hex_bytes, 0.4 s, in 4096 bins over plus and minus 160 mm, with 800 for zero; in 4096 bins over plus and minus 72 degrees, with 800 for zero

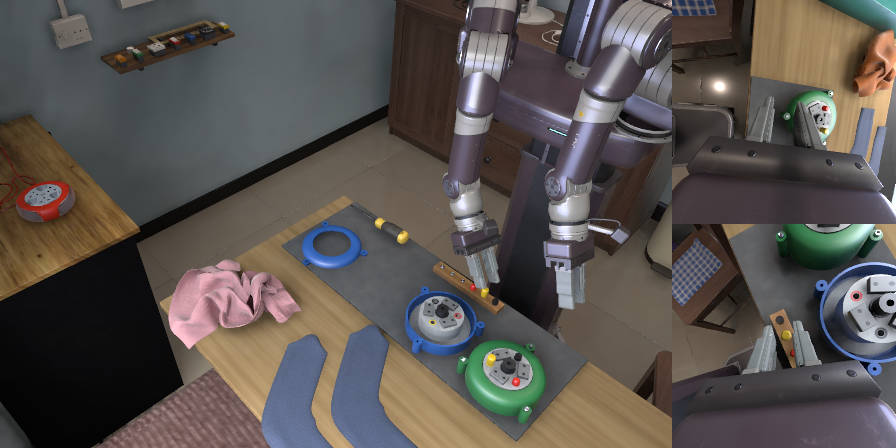R 333 903 824, 28 80 -54, -89 1 -46, 27. L 451 808 687, 11 85 -51, -75 -26 -61, 29. Base. Camera 976, 0 67 75, 100 0 0

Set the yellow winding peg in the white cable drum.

7D9804874800800800B78800800800800800800AFB800800800
